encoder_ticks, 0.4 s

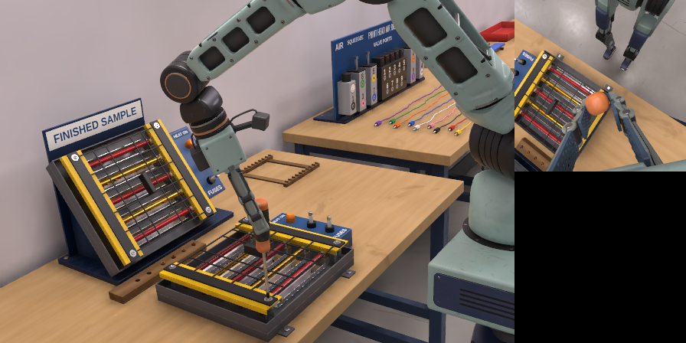R joints -56 33 -37 97 9 73 148, 418 169 241, -20 -26 -94, -75 66 -2, 33. Torso joints 454. Base. Camera -240 946 714, 60 -72 -36, -79 -61 -8
1415,2424,1631,3151,2156,2875,3731,33,454,0,0,2048

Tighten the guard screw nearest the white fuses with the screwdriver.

1413,2381,1621,3160,2127,2894,3703,0,454,0,0,2048
